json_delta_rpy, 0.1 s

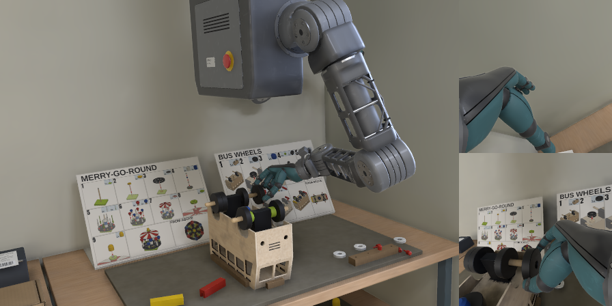R 79 114 195, -74 12 -66, 1 99 17, 35, tips 14 13 124, 15 81 125, 7 45 63, -10 43 56. L 495 190 552, 0 0 -100, -100 0 0, 96, tips 15 12 123, 21 -106 124, 4 -106 125, -13 -107 122. Base. Camera -603 -1075 589, 43 88 -19, 89 -45 -6

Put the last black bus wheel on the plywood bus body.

{"right": {"position": {"x": -8.1, "y": -0.2, "z": -0.1}, "grip": 0.21}}
